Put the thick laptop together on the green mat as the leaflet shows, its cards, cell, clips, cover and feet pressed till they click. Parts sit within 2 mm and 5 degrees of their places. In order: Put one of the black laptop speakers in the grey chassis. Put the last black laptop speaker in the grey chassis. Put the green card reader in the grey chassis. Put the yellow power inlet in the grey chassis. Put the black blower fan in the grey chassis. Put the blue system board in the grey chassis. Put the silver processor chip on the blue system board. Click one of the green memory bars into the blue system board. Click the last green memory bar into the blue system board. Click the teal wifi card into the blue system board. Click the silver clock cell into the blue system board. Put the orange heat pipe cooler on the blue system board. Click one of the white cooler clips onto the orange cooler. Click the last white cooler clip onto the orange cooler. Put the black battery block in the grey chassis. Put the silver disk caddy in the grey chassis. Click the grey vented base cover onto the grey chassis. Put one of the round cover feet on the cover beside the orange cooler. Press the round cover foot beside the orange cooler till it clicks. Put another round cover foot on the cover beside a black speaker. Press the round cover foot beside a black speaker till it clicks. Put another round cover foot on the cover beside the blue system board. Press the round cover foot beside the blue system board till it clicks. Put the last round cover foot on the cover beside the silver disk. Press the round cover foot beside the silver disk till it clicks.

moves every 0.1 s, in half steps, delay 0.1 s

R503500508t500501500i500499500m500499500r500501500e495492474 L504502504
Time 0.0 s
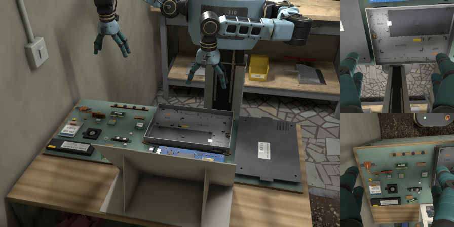C537 R433660571501600500596499471112t519434631i519566631m481566631r481434631e442605651 L528667518500600500404500528112t519566631i519434631m481434631r481566631e604622528

R503500508t500512500i500488500m500488500r500512500e497486474
R503504508
R503508508t500511499i500489499m500489499r500511499
R503506508t500511499i500490499m500490499r500510499
Rt500512500i500489500m500489500r500511500
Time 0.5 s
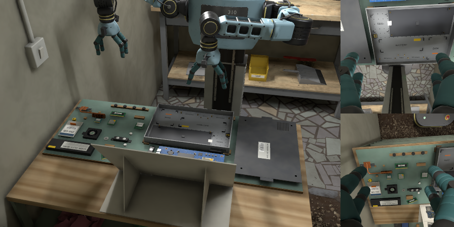C537 R433660571501600500596499471089t519448631i519553631m481553631r481447631e442604651 L528667518500600500404500528112t519566631i519434631m481434631r481566631e604622528

Rt500513500i500488500m500488500r500512500
Rt500513500i500488500m500488500r500512500
Rt500511500i500488500m500488500r500512500
Rt500505500i500490500m500490500r500510500
Rt500503500i500495500m500495500r500505500
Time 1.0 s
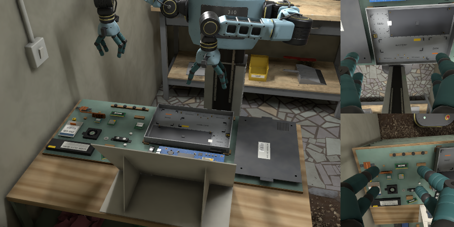C537 R433661571501600500596499471053t519467631i519536631m481536631r481464631e442604651 L527667518500600500404500528112t519566631i519434631m481434631r481566631e604622528

Rt500502500
R505502510t500508499i500490499m500490499r500510499
Rt500501500i500498500m500498500r500502500
hold
hold
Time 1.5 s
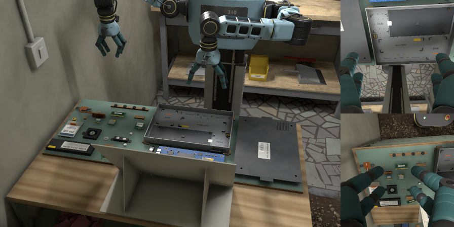C537 R434661571501600500596499471042t519471631i519529631m481529631r481471631e442604651 L527667518500600500404500528112t519566631i519434631m481434631r481566631e604622528

hold
Rt500499500
B500500501
B499497508
B498493519
R503500508 B496487533
B495482546
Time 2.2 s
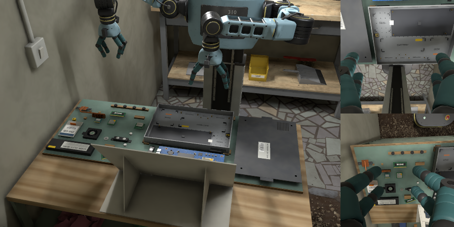C537 R435661567501600500597499475046t519469631i519531631m481531631r481469631e441604649 L530667518500600500403500525112t519566631i519434631m481434631r481566631e606622530

R501500508 B494478557
B493475566
B493472573
B493470578
B493470580
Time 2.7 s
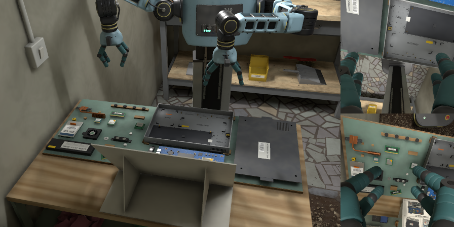C537 R440661547501600500600499497046t519469631i519531631m481531631r481469631e429604629 L544667520500600500400500503112t519566631i519434631m481434631r481566631e615622547

B492470580
B492471577
B493472571
B494475564
B494479554
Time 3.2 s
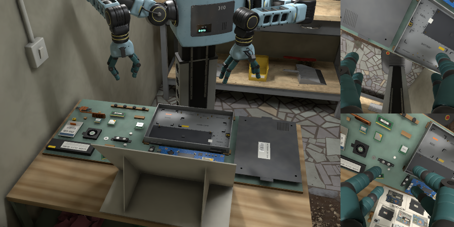C537 R453661524501600500597499524046t519469631i519531631m481531631r481469631e420604600 L560667527500600500403500476112t519566631i519434631m481434631r481566631e621622572

B495484543
B497489530
B498494517
hold
hold
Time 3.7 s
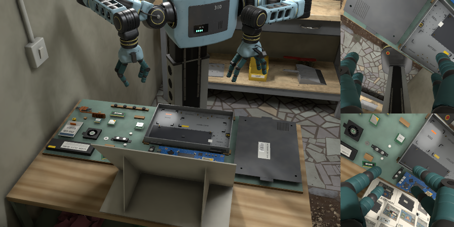C537 R460661515501600501594499535046t519469631i519531631m481531631r481469631e418604584 L567667531500600500407500464112t519566631i519434631m481434631r481566631e622622585

hold
hold
hold
R499502508
R503506510502496496500e510498475 L503502506
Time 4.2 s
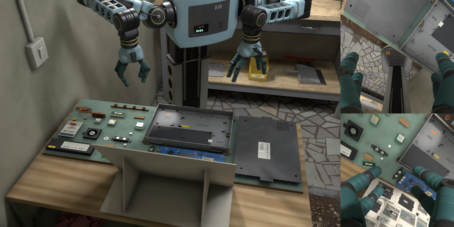C537 R460661515501600501594499535046t519469631i519531631m481531631r481469631e418604584 L566667531500600500407500464112t519566631i519434631m481434631r481566631e621622585

R511516511503492488500e508502475
R519530512506486475500e503510474
R531542511506482463500e499520470
R543552512507478451500e495530468
R553560509502476439500e491538471
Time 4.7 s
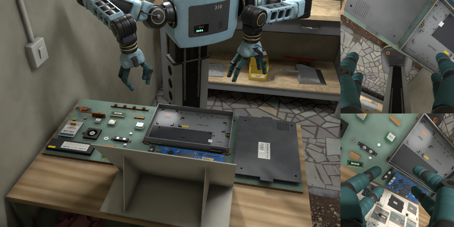C537 R465666516516599505589484542046t519469631i519531631m481531631r481469631e418605584 L567667531500600500407500464112t519566631i519434631m481434631r481566631e622622585

R565562503497478430500e487550469
R572562493486482423500e485560467
R580558474472490418500e483572468
R581552450454502420500e484582465
R581542425439516430500e486588465
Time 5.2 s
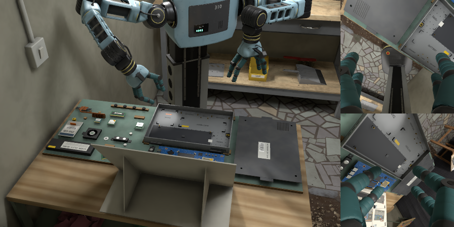C537 R480678513563578503563447557046t519469631i519531631m481531631r481469631e415612583 L567667531500600500407500464112t519566631i519434631m481434631r481566631e622622585

R573528410428530445500
R565518403426540463500
R555510404426548481500
R541510411432554499500
R531514425439558514500
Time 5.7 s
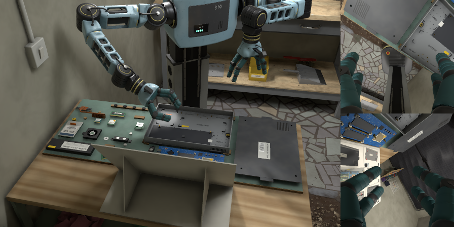C537 R495682492578544456561459568046t519469631i519531631m481531631r481469631e413626579 L567667531500600500407500464112t519566631i519434631m481434631r481566631e622622585

R524518437448560527500
R514526456460558540500
R500542484475556553500e532572438
R489556511495552565500e542568435
R477564530515552567500e543556433
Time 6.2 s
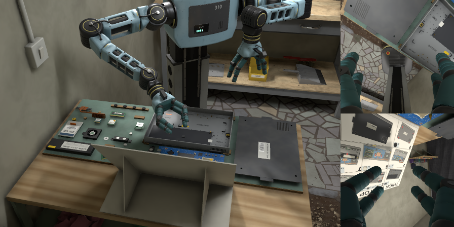C537 R498687478542539418590497544046t519469631i519531631m481531631r481469631e416638571 L567667531500600500407500464112t519566631i519434631m481434631r481566631e622622585

R453574547542562556500e553546428
R421580554565588524500e553528430
R401574556575618484500e546510439
R401556550566642453500e539494448
R414534545550652439500e532488459
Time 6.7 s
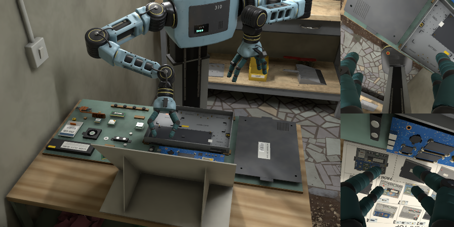C537 R483704488487573433599509490046t519469631i519531631m481531631r481469631e422644561 L567667531500600500407500464112t519566631i519434631m481434631r481566631e622622585

R434514539536652438500e525486467
R453500535526644443500e519486474
R471492531521634452500e521492474
R483486528518622458500e520492476
R492482525517608466500e520492476
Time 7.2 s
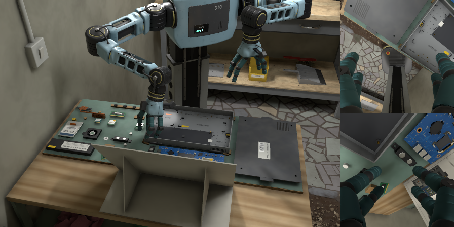C537 R470707496475594478540489409046t519469631i519531631m481531631r481469631e424640558 L567667531500600500407500464112t519566631i519434631m481434631r481566631e622622585

R496480521515592472500e518492478
R500480518514576478500e518492478
R502482516513562485500e518494478
R503486512509546489500e518496478
R503490510505530493500
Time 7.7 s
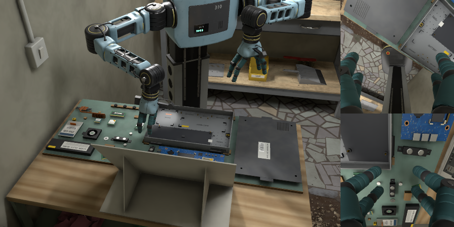C537 R470703500486599501479498402046t519469631i519531631m481531631r481469631e424638558 L567667531500600500407500464112t519566631i519434631m481434631r481566631e622622585

R503494506
hold
hold
R500498502500500500500 L522504518
R500496500 L547508531
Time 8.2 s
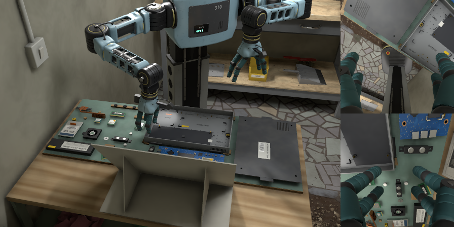C537 R470702500488599504469500405046t519469631i519531631m481531631r481469631e424637558 L567667531500600500407500464112t519566631i519434631m481434631r481566631e622622585

R500498496 L579514550
R499506492 L601518562
R497518486 L612520569
R494528482 L616520571
R492538477 L614520569
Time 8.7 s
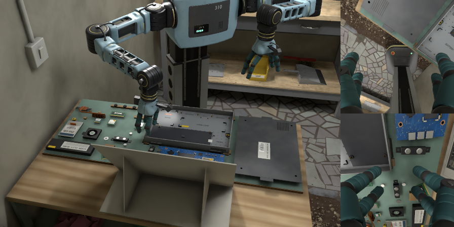C537 R470703498488599504469500405046t519469631i519531631m481531631r481469631e425637557 L585670541500600499407500464112t519566631i519434631m481434631r481566631e636624596

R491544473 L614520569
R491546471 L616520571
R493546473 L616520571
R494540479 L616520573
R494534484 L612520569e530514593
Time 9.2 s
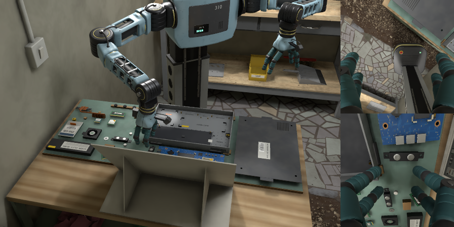C537 R468713492488599504469501405046t519469631i519531631m481531631r481469631e428640553 L609674555500600499407499464112t519566631i519434631m481434631r481566631e651629618

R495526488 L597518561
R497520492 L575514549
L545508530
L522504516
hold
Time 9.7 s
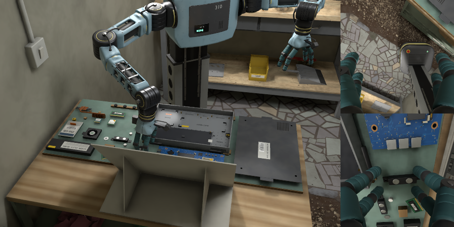C537 R468717489488599504469500405046t519469631i519531631m481531631r481469631e431641551 L625677565500600500407500464112t519566631i519434631m481434631r481566631e656631637

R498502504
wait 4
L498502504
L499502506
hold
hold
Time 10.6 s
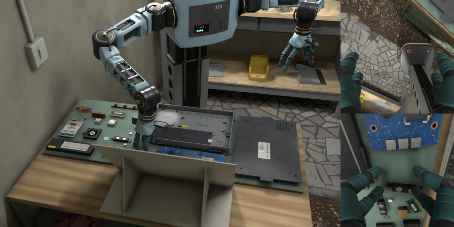C537 R468717489488599504469500405046t519469631i519531631m481531631r481469631e431641551 L626677565500600500407500464112t519566631i519434631m481434631r481566631e656632638

hold
hold
R488496505500504500500
R479494506500506500500
R457492508500512498500
R443496510500516498500
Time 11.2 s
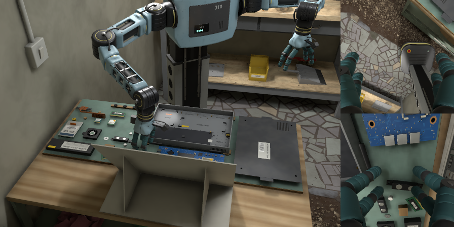C537 R466717489488599504467500405046t519469631i519531631m481531631r481469631e430641551 L626677565500600500407500464112t519566631i519434631m481434631r481566631e656632638

R431500511500520500500
R429504511500520500500
R441506508500518502500
R456506506500512500500
R477504506500508500500
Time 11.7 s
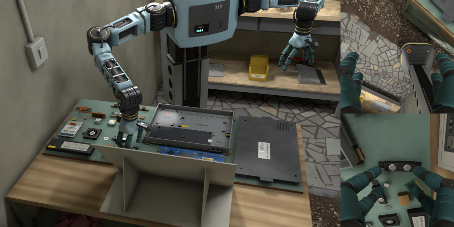C537 R452717490490599506455500411046t519469631i519531631m481531631r481469631e425641557 L626677565500600500407500464112t519566631i519434631m481434631r481566631e656632638

R488502505
hold
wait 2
R500504504
R500508504
R500512504500500502500
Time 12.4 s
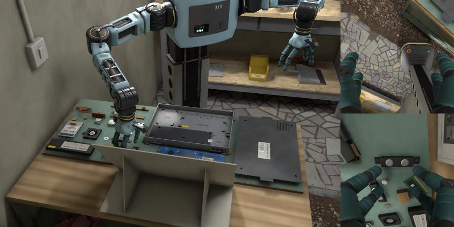C537 R450717491490599506453500412046t519469631i519531631m481531631r481469631e424640558 L626677565500600500407500464112t519566631i519434631m481434631r481566631e656632638

R500514504
R500516504
R500516504
R500514504
R500514504498498500500
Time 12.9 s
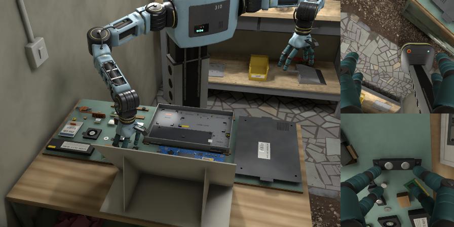C537 R450720491489599506453500412046t519469631i519531631m481531631r481469631e425641557 L626677565500600500407500464112t519566631i519434631m481434631r481566631e656632638

R500514504
R498514504
R498510504500500500500
R500500504
hold
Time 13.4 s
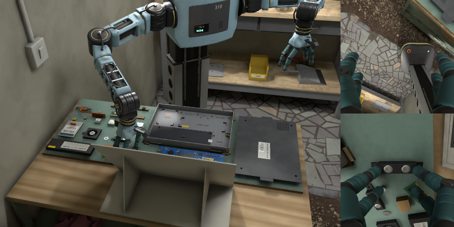C537 R450722491489599505454500411046t519469631i519531631m481531631r481469631e425642557 L626677566500600500407500464112t519566631i519434631m481434631r481566631e656632638

L498502502
hold
hold
hold
R498502502
hold
